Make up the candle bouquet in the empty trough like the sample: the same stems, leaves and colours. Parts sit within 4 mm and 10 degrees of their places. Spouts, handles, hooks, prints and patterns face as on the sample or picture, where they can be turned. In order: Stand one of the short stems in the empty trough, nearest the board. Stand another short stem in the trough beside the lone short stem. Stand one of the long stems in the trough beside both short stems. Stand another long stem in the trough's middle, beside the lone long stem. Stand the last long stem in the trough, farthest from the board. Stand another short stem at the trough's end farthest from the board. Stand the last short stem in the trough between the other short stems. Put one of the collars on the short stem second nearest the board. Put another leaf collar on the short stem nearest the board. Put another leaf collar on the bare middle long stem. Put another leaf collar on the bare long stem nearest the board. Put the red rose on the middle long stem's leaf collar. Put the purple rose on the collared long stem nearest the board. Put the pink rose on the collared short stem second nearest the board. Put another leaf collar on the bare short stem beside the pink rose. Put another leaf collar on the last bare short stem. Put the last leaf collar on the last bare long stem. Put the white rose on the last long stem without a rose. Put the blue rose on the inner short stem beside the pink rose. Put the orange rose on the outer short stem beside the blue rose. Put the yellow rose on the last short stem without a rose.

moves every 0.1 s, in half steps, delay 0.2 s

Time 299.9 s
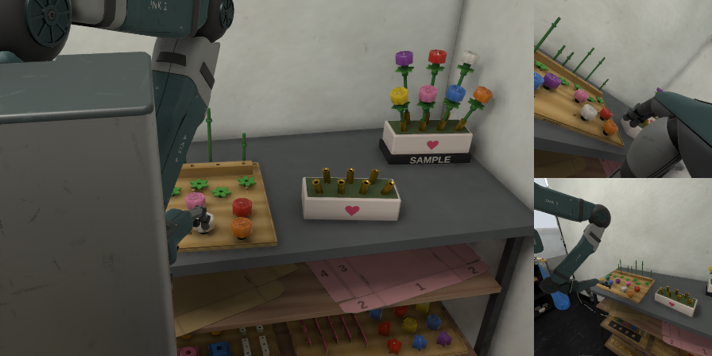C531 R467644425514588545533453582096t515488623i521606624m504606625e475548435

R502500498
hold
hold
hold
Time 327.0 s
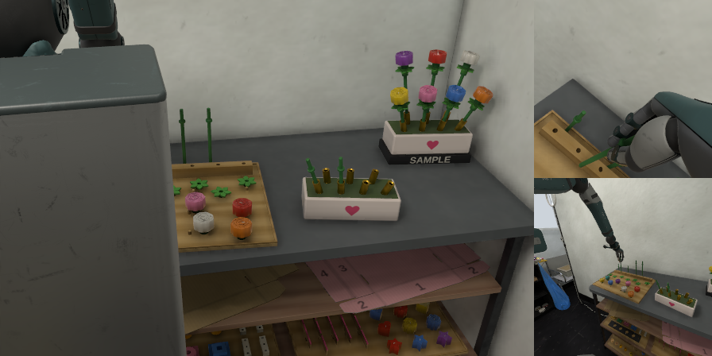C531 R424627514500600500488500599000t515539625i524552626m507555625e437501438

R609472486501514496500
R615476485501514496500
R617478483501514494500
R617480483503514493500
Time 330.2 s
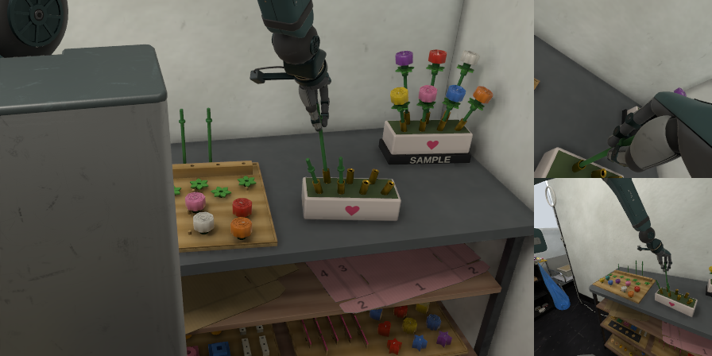C531 R531621498519598500532494594000t515539625i524552626m507555625e487499425

R504518501
hold
hold
hold
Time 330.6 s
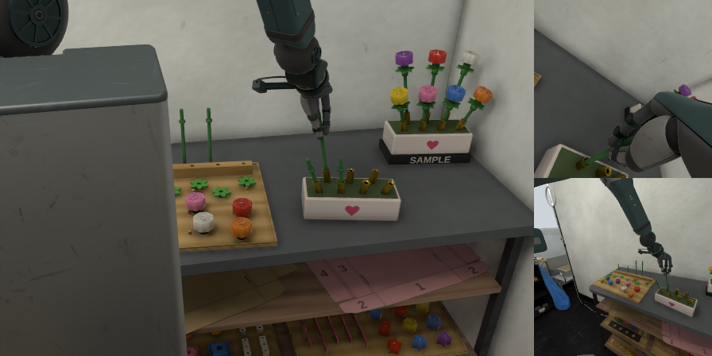C531 R531624498519598499533494594000t515539625i524552626m507555625e488502426

hold
R500502500t500502500i500499500
R500502500500500500500t500501500i500499500m500499500
Rt500498500i500502500m500502500
Rt500496500i500504500m500505500
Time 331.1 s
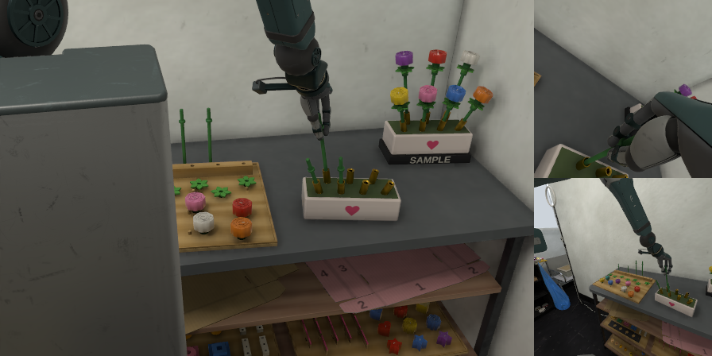C531 R531625498519598499533494594000t515539625i524553626m507555625e488502426

Rt500489500i501515501m500511500
R500496500t500488499i500515499m500512500
R496478499i499510499m500507500
R492456499t500496500
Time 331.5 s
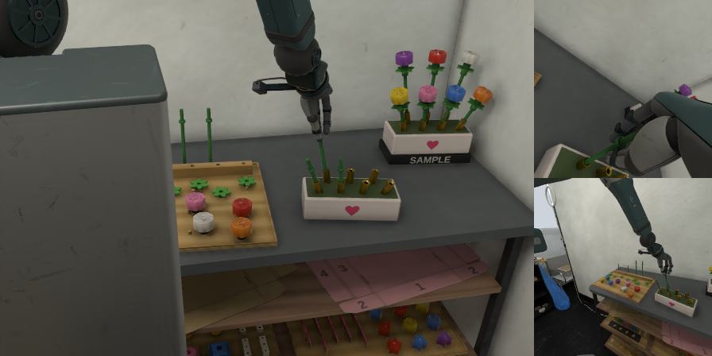C531 R531624498519598499533494594020t515530625i525565626m507565625e488502426

R486436501500498500500t500499500
R480430502t500502500
R460446515500496502500t500502500i500498500m500499500
R439468532501492504500t500501500
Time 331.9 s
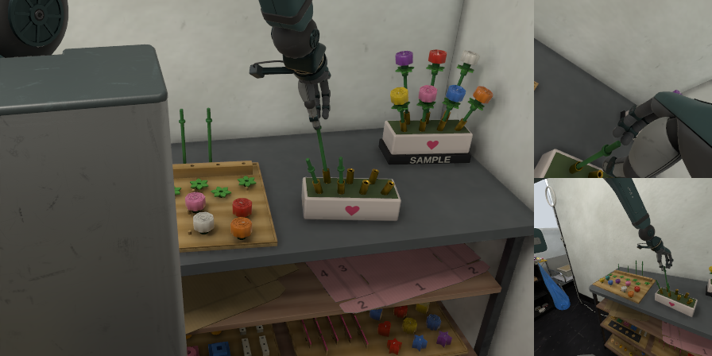C531 R529613498519598500532494595027t515526624i524568625m507568625e485493424

R417488546499490506500
R402498553500492510500m500499500
R396504556500492512500
R396510556500492512500
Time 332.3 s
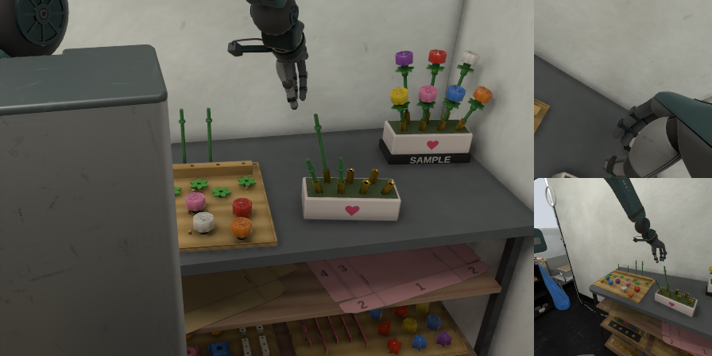C531 R513609506515599501526495596024t515527624i524566625m507567625e478490426

R397514558498494513500
R397516558498494513500
R397518558500494510500
R400522555500494510500
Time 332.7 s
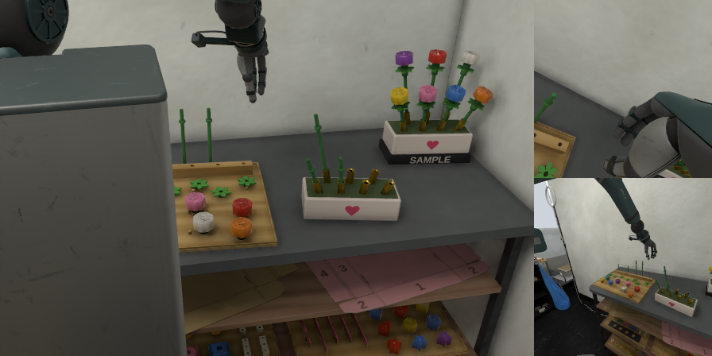C531 R492611518506600501522498598024t515527624i524566625m507566625e469494432

R411528549499494508500
R426532540499494506500
R454530525
R478524512500498502500
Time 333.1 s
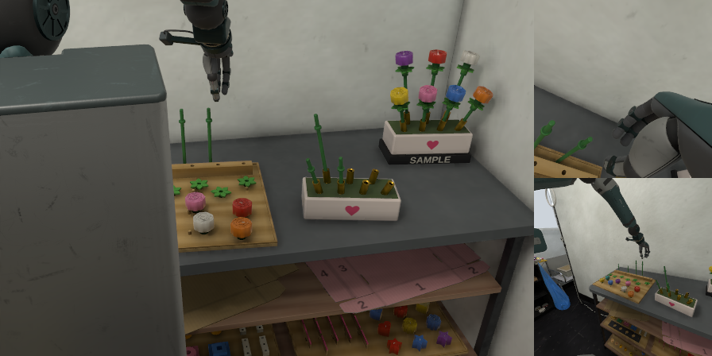C531 R474617528501600500518500598024t515527624i524566625m507566625e461503437

R492514503
hold
hold
hold
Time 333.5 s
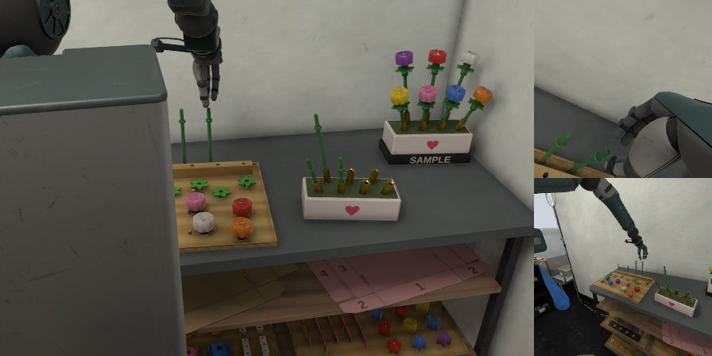C531 R472620530500600500517500599024t515527624i524566625m507566625e460506439

R500518500
R502540500
R502560500
R500566500
R500558498
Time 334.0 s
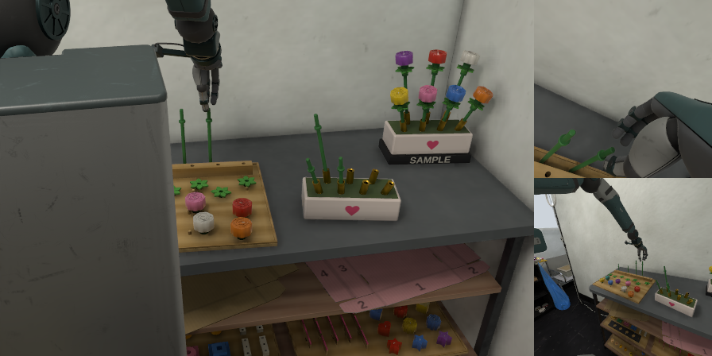C531 R472626530500600500517500599024t515527624i524566625m507566625e460512440

R500540498t500505500i500495500m500496500
R500520500
R500508500i500495500m500495500
Rt500504500i500495500m500495500
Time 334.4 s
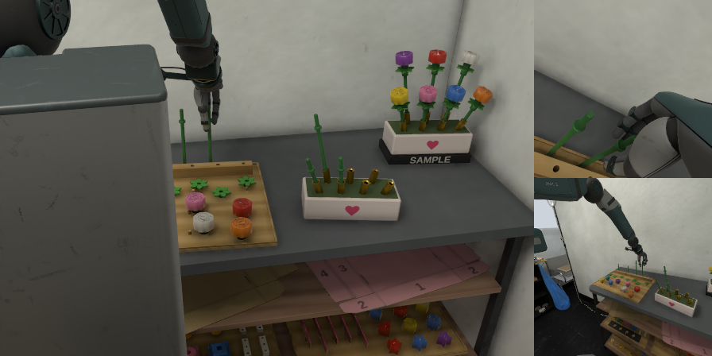C531 R472636530500600500517500599019t515530624i524564625m507564625e460520441

Rt500504500i500495500m500495500
Rt500504500i500495500m500495500
Rt500504500i500494500m500495500
Rt500504500i500494500m500495500
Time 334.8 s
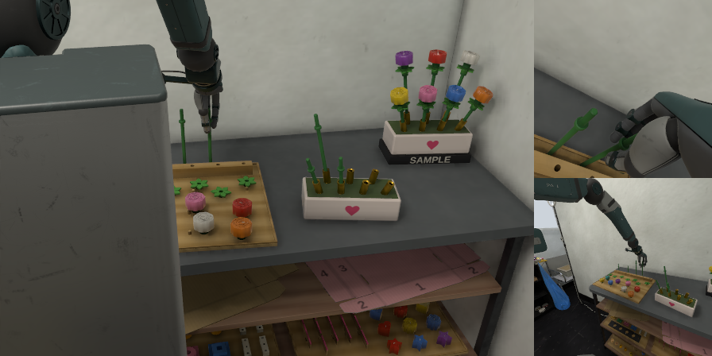C531 R472637530500600500517500599008t515535624i524558626m507558625e460520441

Rt500504500i500495500m500495500
Rt500501500i500498500m500499500
Rt500503499i499498499
hold
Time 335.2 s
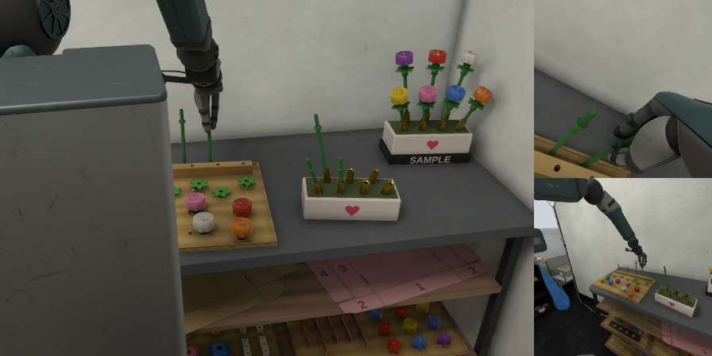C531 R472636530500600500517500599001t515537625i524553626m507553626e460520441

hold
R500478500i500499499m499499499
R502454500
R512444500500502500500
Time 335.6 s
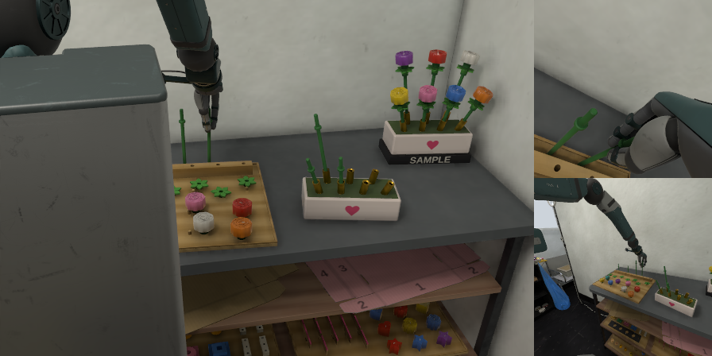C531 R472636530500600500517500599000t515538624i524552626m507554626e460519441

R530450497500504500500
R562456495500510500500
R592460489500516500500
R610466480498518500500
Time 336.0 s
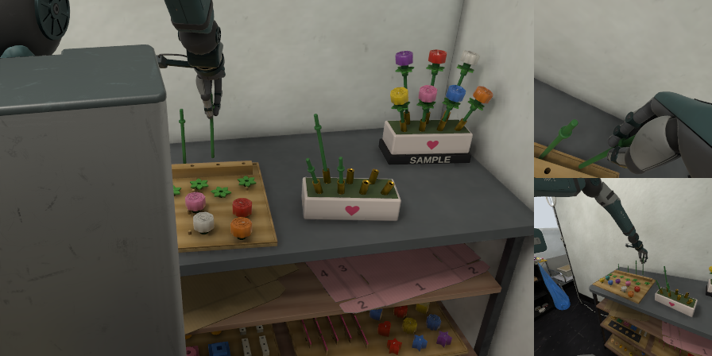C531 R476626529500600500519500598000t515538624i524552625m506554625e463510439

R615470475500518500500
R614474469500518500500
R614474465500520500500
R612476459500520500500
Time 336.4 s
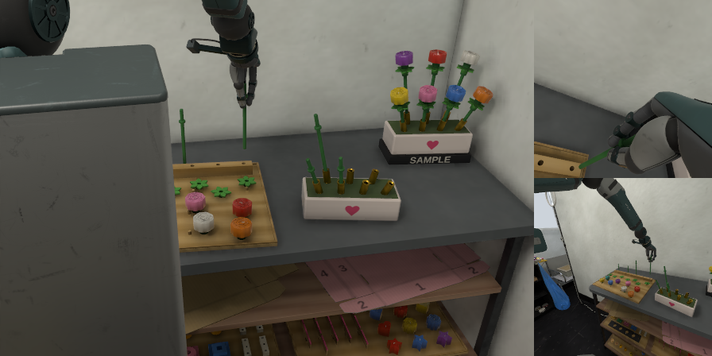C531 R497619525500600500532500595000t515538624i524552625m506554625e473506435

R612480455500520500500
R611482449500518500500
R608484446500518500500
R607486440500518500500
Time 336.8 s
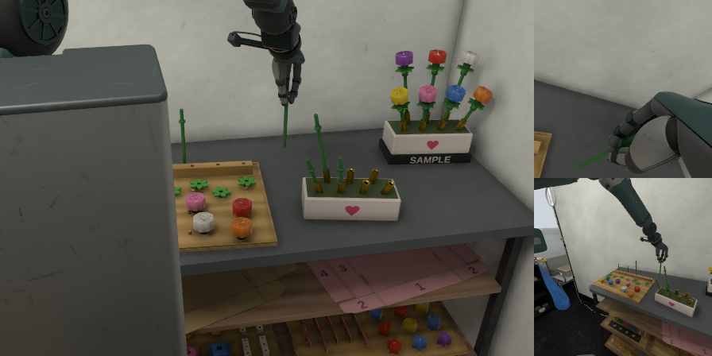C531 R520614517500600500545500589000t515538624i524552625m506554625e483502430

R602488436500518500500
R590498437500518500500
R573508444500514500500
R546516463500508500500
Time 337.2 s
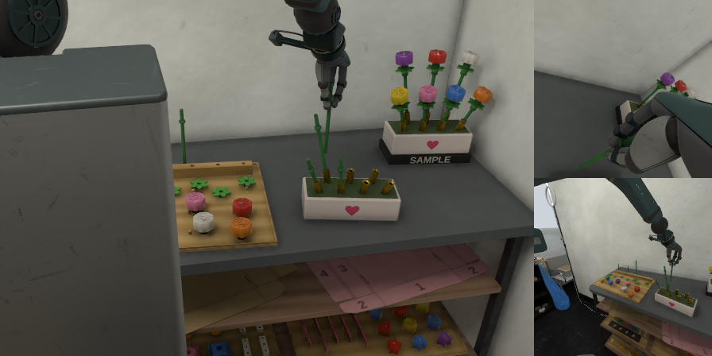C531 R541612504500600500556500583000t515538624i524552625m506554625e492500423

R521520484500504500500
R507514495
hold
hold
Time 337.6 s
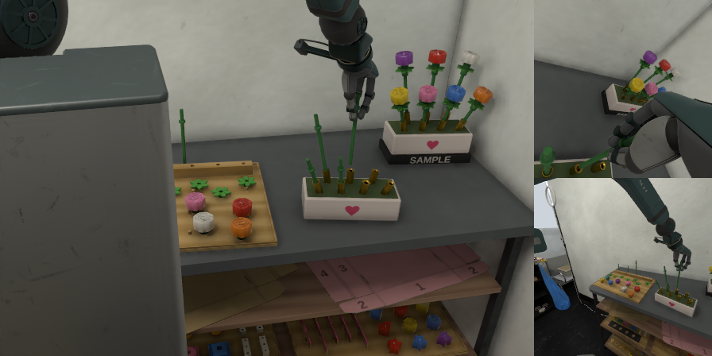C531 R549615498500600500561500579000t515538624i524552625m506554625e495502422

hold
R500504502
R500510502
R500512502
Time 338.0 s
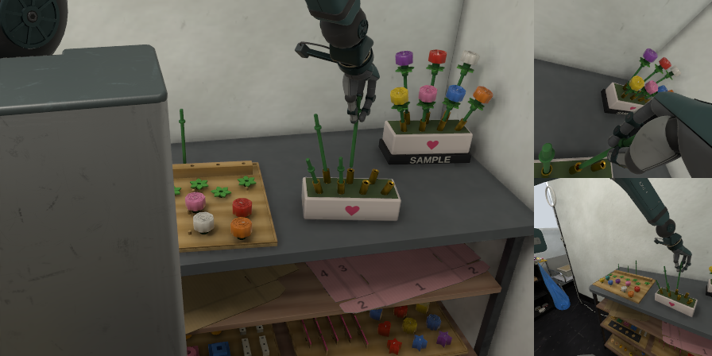C531 R549615498500600500561500579000t515538624i524552625m506554625e495502422

R500512500
R500512500
R500514500
R500520500
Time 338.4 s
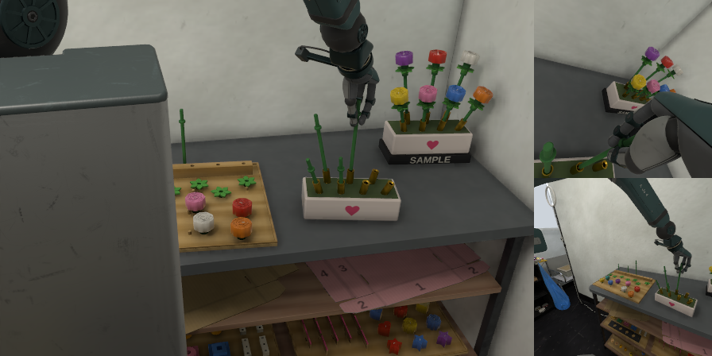C531 R549618498500600500561500579000t515538624i524552625m506554625e495505422

R498526500
R498524500
R500516500
R500510500
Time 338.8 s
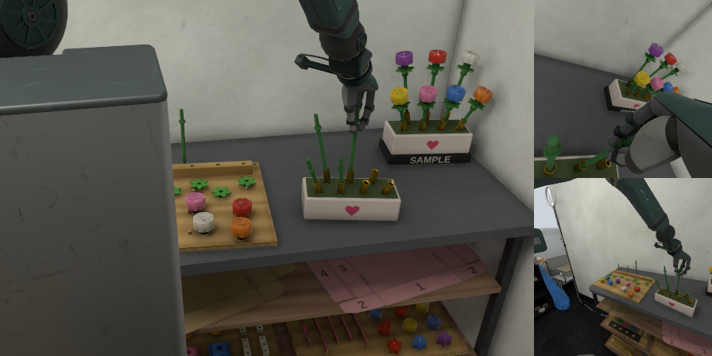C531 R549622498500600500561500579000t515538624i524552625m506554625e496508423

hold
R500500500
hold
Ri499498500
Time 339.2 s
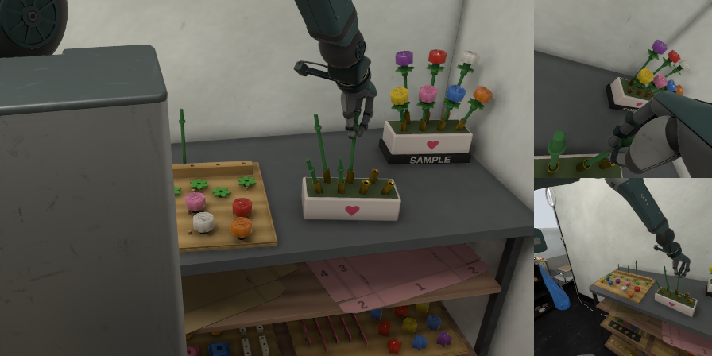C531 R549624498500600500561500579000t515538624i524552625m506554625e496509423

Rt500499500i500502500m501502500
R500502500t500492500i501510501m501509500
Rt500488500i501513501m500513500
Ri500513500m500511500
hold
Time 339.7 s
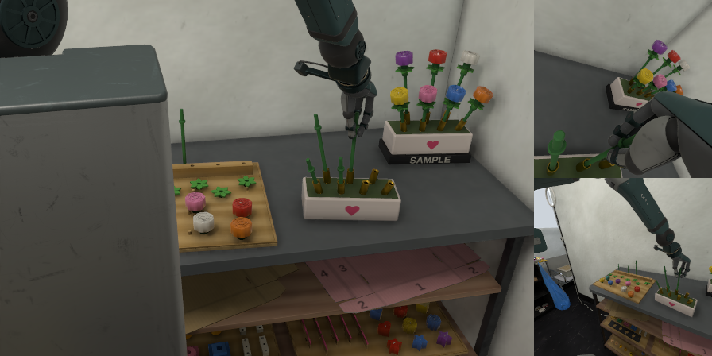C531 R549624498500600500561500579010t515534624i524558626m507559625e496509423

R500496500
R500478500
R500456500
R500436500
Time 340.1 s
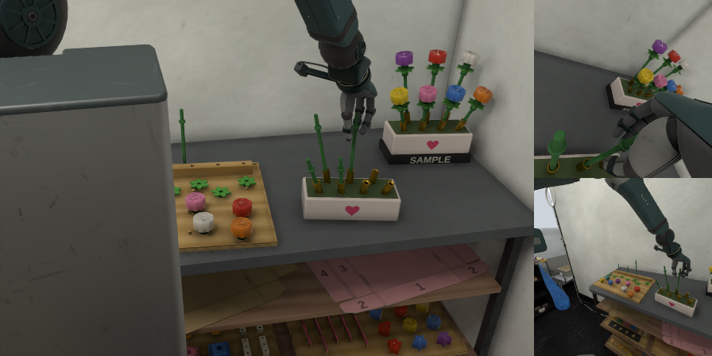C531 R549624498500600500561500579026t515526624i524568626m506568625e496508423

R496432501t500501500i500499500
R475446507500496500500i500498500m500499500
R450468515498492500500
R421484525498486500500
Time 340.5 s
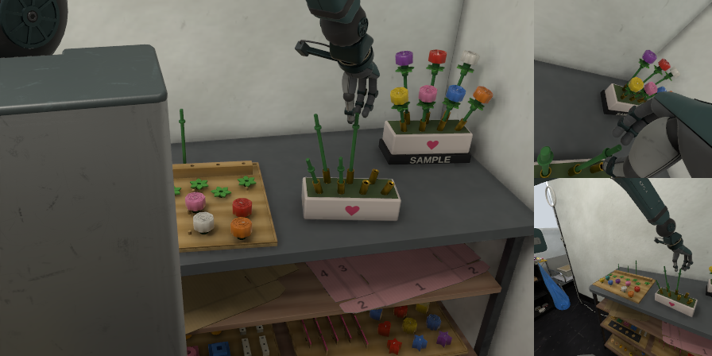C531 R548611498500600501561500579026t515526624i524568626m507568625e493498421

R402492532500482500500
R392498534500482500500
R388502535500482500500
R388506535500480500500
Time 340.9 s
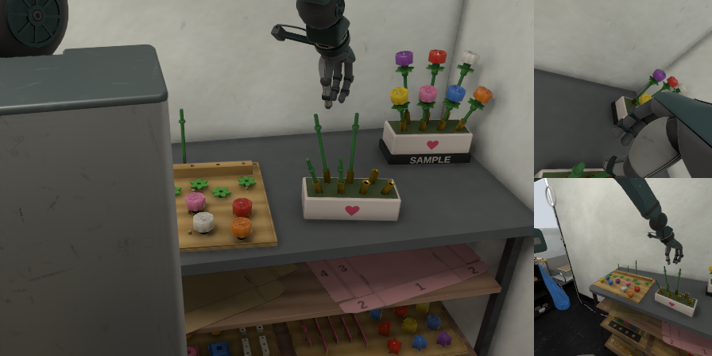C531 R532608504500600500552500585024t515527624i524566626m506567625e485493424

R388508535500480500500
R389508537500482500500
R388510535500482502500
R388512535500480500500
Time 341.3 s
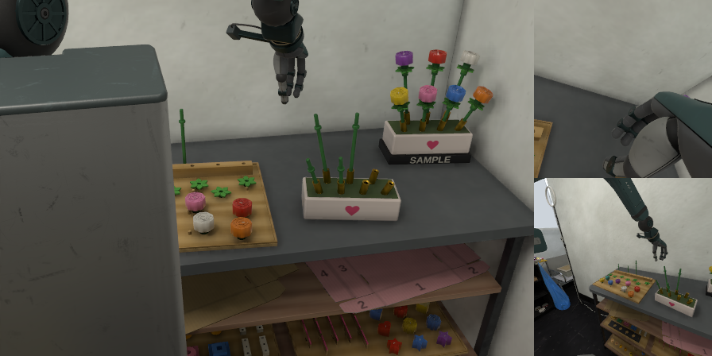C531 R510609511501600500540500592024t515527624i524566626m506567625e476492428

R388512535500480500500
R388512535500480500500
R388514535500482502500
R388518535500482500500
